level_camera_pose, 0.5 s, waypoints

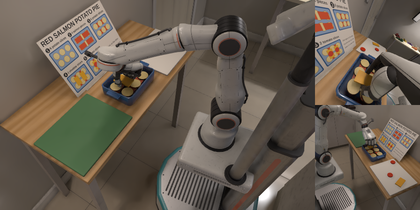R -136 829 832, -11 99 8, 49 -2 87, 27, tips 21 33 176, 21 101 178, 9 62 98, -14 58 88, -31 57 79. Base. Camera 909, 2 77 63, 100 -3 0
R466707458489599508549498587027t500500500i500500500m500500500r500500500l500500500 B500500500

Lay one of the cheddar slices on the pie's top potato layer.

R466711458489599507549499587033t500495500i500505500m500499506r500498505l501498504
